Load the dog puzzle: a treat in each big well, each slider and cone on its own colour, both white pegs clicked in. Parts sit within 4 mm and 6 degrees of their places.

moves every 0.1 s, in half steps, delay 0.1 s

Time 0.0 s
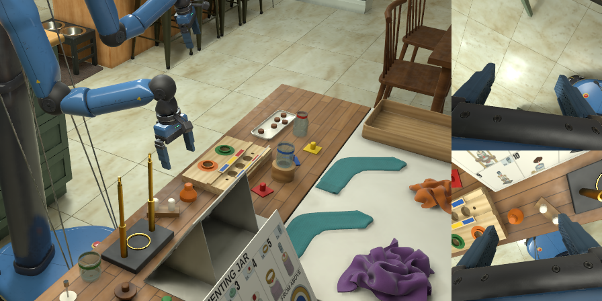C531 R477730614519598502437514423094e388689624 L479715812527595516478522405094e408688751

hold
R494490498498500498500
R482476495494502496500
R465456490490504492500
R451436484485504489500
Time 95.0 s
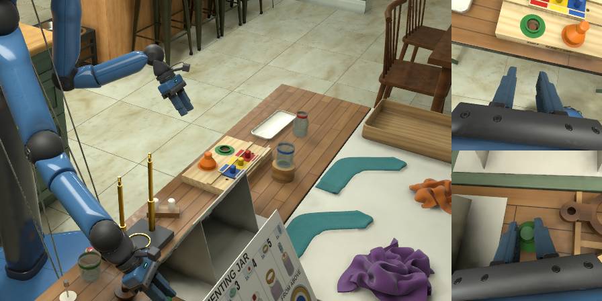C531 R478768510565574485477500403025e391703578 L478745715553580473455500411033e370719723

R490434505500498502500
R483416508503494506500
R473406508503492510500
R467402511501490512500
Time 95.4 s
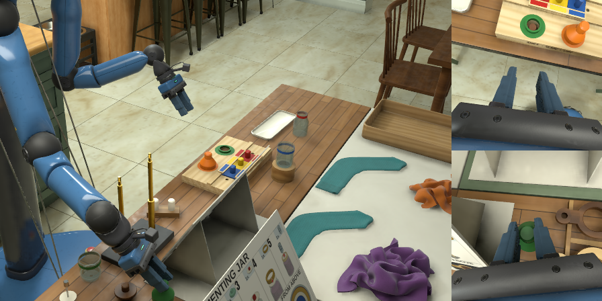C531 R475749511563577487481500402025e388706581 L478745715553580473455500411033e370719723

R465404515503490512500
R468404519503488514500
R479408536503486512500
R493416557503484510500
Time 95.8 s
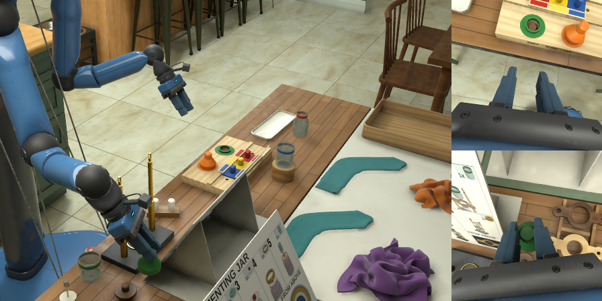C531 R468728516556582494489500401025e388705580 L478745714553580473455500411033e370719723

R509430576501482508500
R520444587500482504500
R530458594502482502500
R537468597502482502500
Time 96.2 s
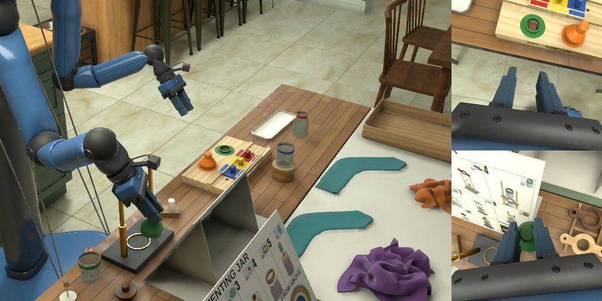C531 R472715535554584501502500400025e392705584 L478745715553580473455500411033e370719723

R539478599502484500500
R541484599502484498500
R543488599502484498500
R545492598502484498500
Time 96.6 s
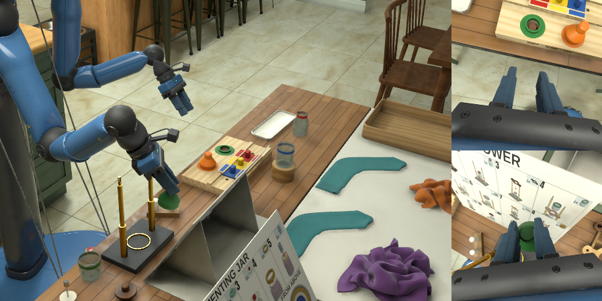C531 R480712554553584507513500401025e395706589 L478745714553580473455500411033e370719723

R543494599502484496500
R541496599502486496500
R539500599502486496500
R537504599502484496500
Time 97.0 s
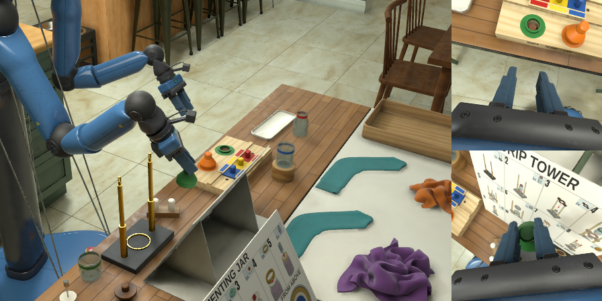C531 R490711576554583514524501403025e399707597 L478745715553580473455500411033e370719723

R535508599502484496500
R535510599502486496500
R533514600501486494500
R529516602503484494500
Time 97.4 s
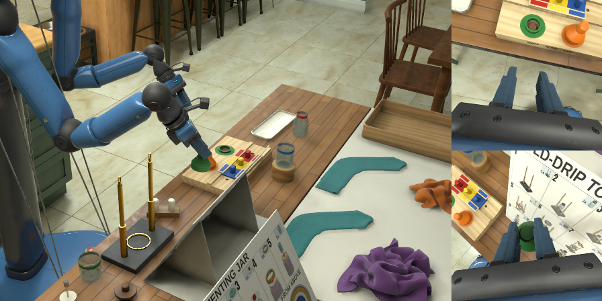C531 R498713601555581522537500407025e401708607 L478745715553580473455500411033e370719723

R527520602503484494500
R525524600504486496500
R521528599503486494500
R519532599503486494500
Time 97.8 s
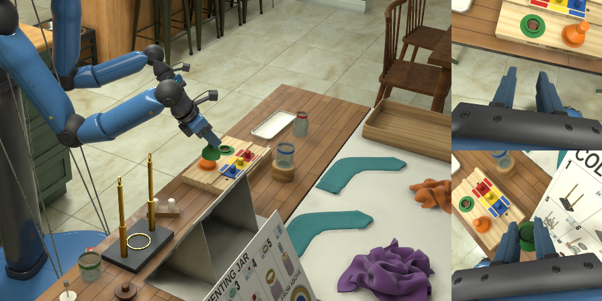C531 R504718621555578529546501411025e401709613 L478745715553580473455500411033e370719723

R517534599503486494500
R517536599503486494500
R515538597504486496500
R514540595504486496500
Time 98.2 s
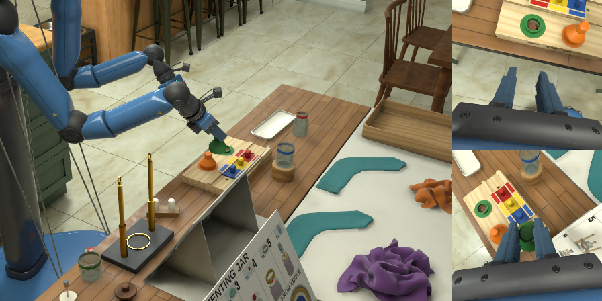C531 R508726644555575537555501417025e400709620 L478745715553580473455500411033e370719723

R514542595502486496500
R512544595502486496500
R510546593502484498500
R510546591500484498500
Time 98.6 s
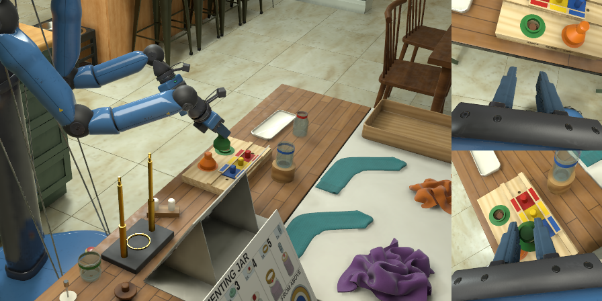C531 R511738668551573545566500425025e403707628 L478745715553580473455500411033e370719723

R508548592500484498500
R508550590500486500500
R507548582500486500500
R506544574500486500500
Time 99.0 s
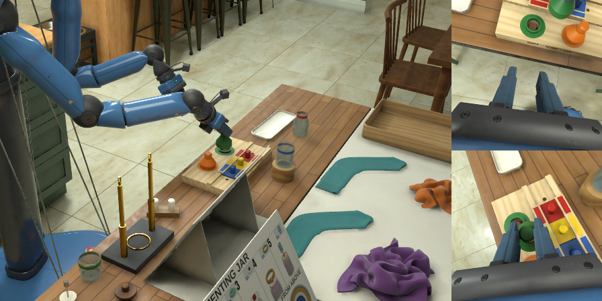C531 R513749688546573550574500433025e409702635 L478745715553580473455500411033e370719723

R503534556498490500500
R501522538498494500500
R502510518500496500500
hold
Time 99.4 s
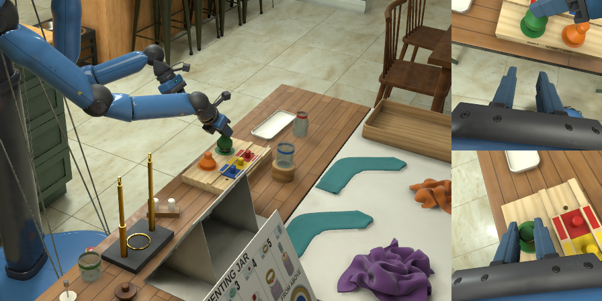C531 R513755697543574552578500437025e414698640 L478745715553580473455500411033e370719723

R500500498
hold
hold
R500508500
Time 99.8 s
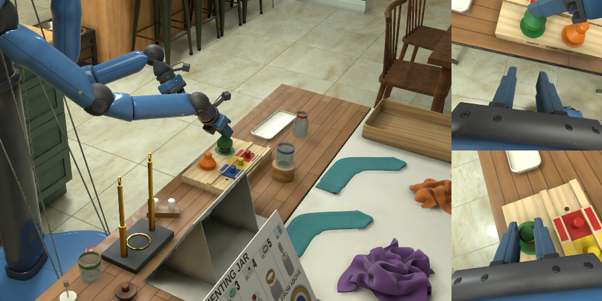C531 R513755697543574552578500437025e414697640 L478745714553580473455500411033e370719723

R502518500
R502520500
R502514500
R500512500
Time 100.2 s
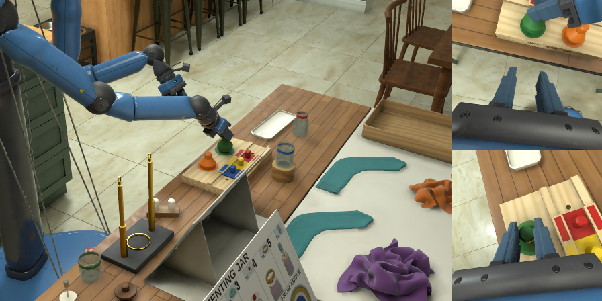C531 R514759697543574552578500437025e416696641 L478745715553580473455500411033e370719723

R498512500
hold
R500502500
hold
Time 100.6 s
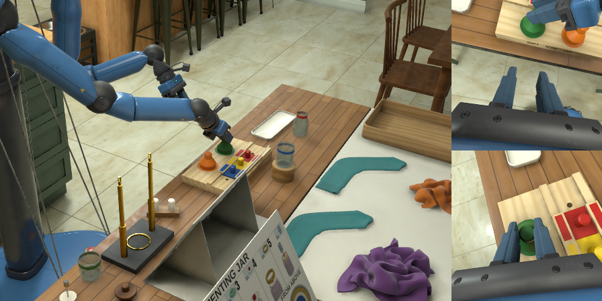C531 R514760697543574552578500437025e416695641 L478745715553580473455500411033e370719723

hold
R500500500500500502510
R500500500500500502508
hold
hold
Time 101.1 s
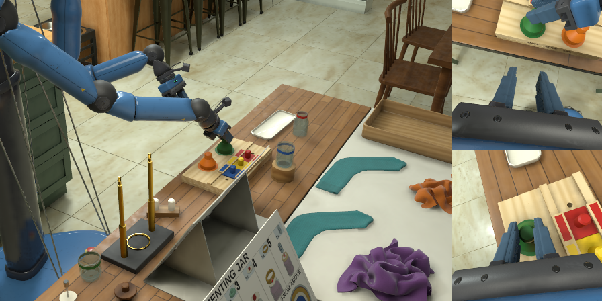C531 R514760697542574553578500437032e417695641 L478745715553580473455500411033e370719723

hold
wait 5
R500498500
hold
hold
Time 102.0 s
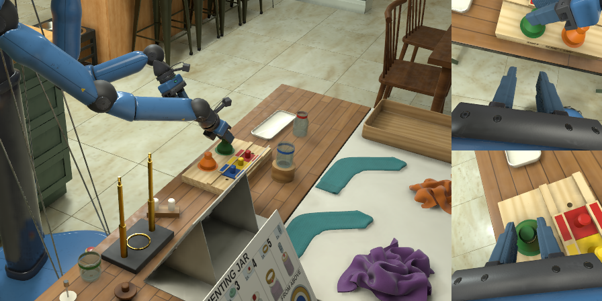C531 R514760697542574552578500437033e417695641 L478745715553580473455500411033e370719723

hold
R493484493
R486466483
R473450466500502500500
R461440449500506500500
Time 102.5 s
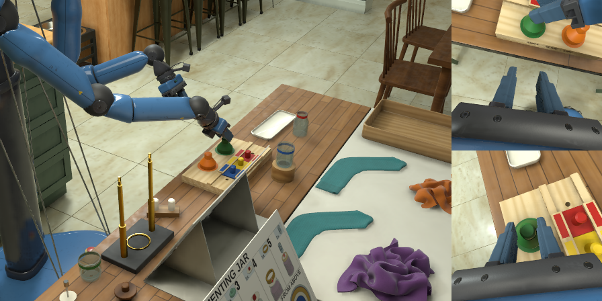C531 R512755695542574552578500437033e410701637 L478746715553580473455500411033e370719723

R450454430498514500500
R443474419498520502500
R440486413498522502500
R440490411498522502500 L500500496
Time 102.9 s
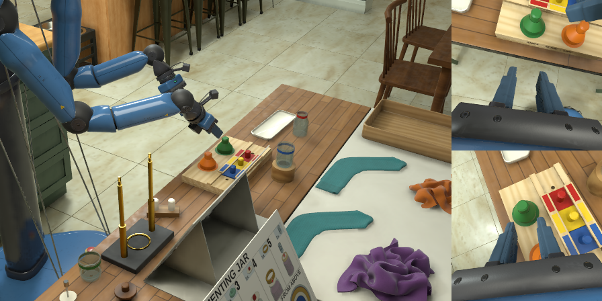C531 R500746679548575546570500428033e393712629 L478745715553580473455500411033e370719723

R438494409500522502500 L496500480500506500500
R440496409500524502500 L491502461500514500500
R440498409498524502500 L484504433500522498500
R438500409498524502500 L480504407500530498500
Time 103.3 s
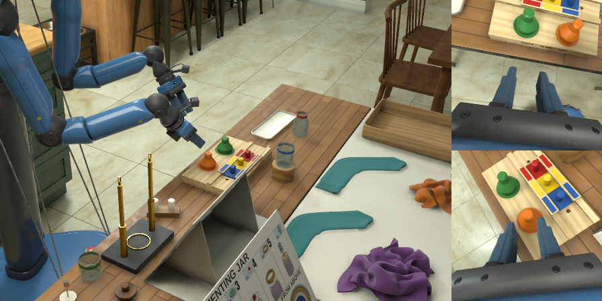C531 R488745661553575538558500418033e380717624 L477746710552580470450500413033e369719723

R438502409498524500500 L479504395498534498500
R438504409498522500500 L478504391498534498500
R438504409500522500500 L476504390498536498500
R438502409500524500500 L476504390498538498500
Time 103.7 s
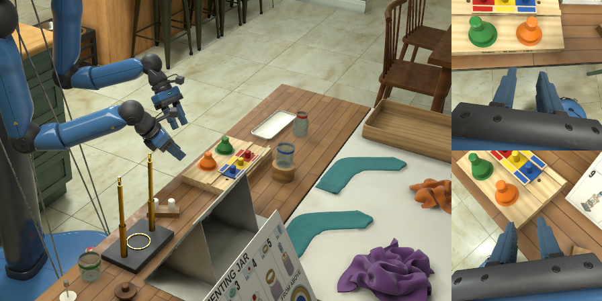C531 R472745638559576526541500409033e358720620 L472747685543579457429501430033e371719727

R436502411500524500500 L474504390498536500500
R434502411500524498500 L474504390496536500500
R436500409500524498500 L474504390496536500500
R442500407500524500500 L476504392498536498500
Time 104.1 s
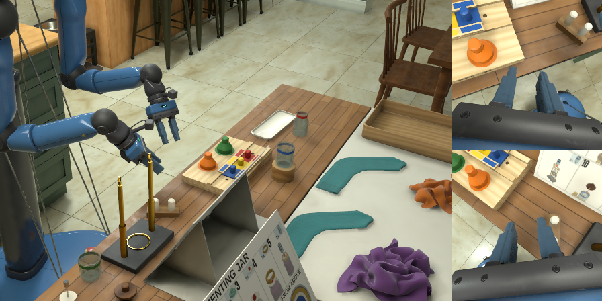C531 R457745619564575516524500403033e342719623 L466748660530578446412500452033e380720726

R449502402498524502500 L476504392496538498500
R457504397498524504500 L476504392496536500500
R467504398499522508500 L477504398498534500500
R476504404499520510500 L480502405498532500500
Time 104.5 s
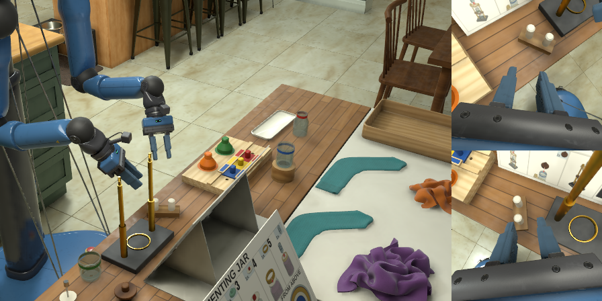C531 R446745597564577504506500400033e340718629 L460750636514577438402501478033e391720719

R485504425499516508500 L484502427496524500500
R493502448499510506500 L490500453498516500500
R496502474 L494498478498508500500
R499500492500502500500 L497498494
